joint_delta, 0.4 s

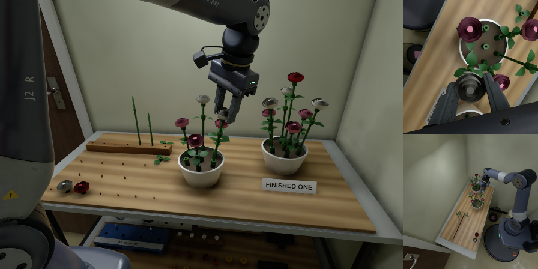R joints 48 29 77 13 76 1, 403 -307 255, 14 16 -98, 78 59 21, 38. Torso joints 523. Base. Camera -108 -255 477, 88 1 -48, -1 -100 -4

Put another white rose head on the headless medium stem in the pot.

R499500501500499501494 B500500500
